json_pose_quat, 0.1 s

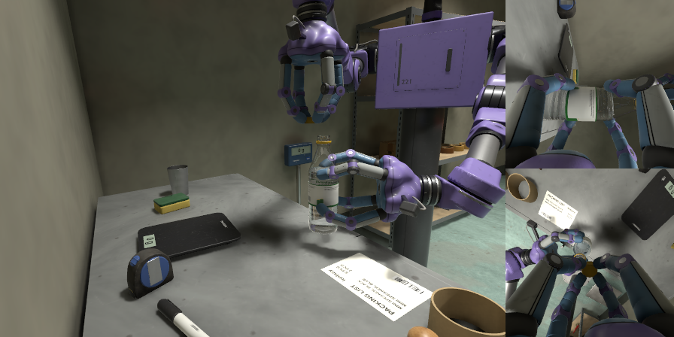R 778 -199 1136, 5 2 -100, -67 -74 -5, 25, tips 0 -23 178, 23 0 178, 0 22 178, -22 0 177. L 781 -167 982, 25 -97 0, 68 17 71, 80, tips 0 49 177, 51 1 178, -1 -50 177, -51 -1 177. Camera 1354 6 1173, -82 -52 -24, -52 85 -5
{"right": {"position": [0.778, -0.199, 1.136], "rotation": [0.019, -0.934, 0.357, -0.020], "gripper": 0.025, "thumb": [0.000, -0.023, 0.178], "index": [0.023, 0.000, 0.178], "middle": [0.000, 0.022, 0.178], "ring": [-0.022, 0.000, 0.177]}, "left": {"position": [0.781, -0.167, 0.982], "rotation": [0.681, 0.616, 0.350, -0.186], "gripper": 0.080, "thumb": [0.000, 0.049, 0.177], "index": [0.051, 0.001, 0.178], "middle": [-0.001, -0.050, 0.177], "ring": [-0.051, -0.001, 0.177]}}

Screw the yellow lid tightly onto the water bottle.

{"right": {"position": [0.774, -0.180, 1.131], "rotation": [0.002, -0.943, 0.333, -0.001], "gripper": 0.010, "thumb": [0.000, -0.007, 0.169], "index": [-0.001, 0.000, 0.164], "middle": [0.000, -0.001, 0.165], "ring": [-0.001, 0.000, 0.165]}, "left": {"position": [0.781, -0.167, 0.983], "gripper": 0.065, "thumb": [0.000, 0.037, 0.173], "index": [0.027, -0.011, 0.169], "middle": [0.012, -0.029, 0.169], "ring": [-0.030, 0.013, 0.169]}}
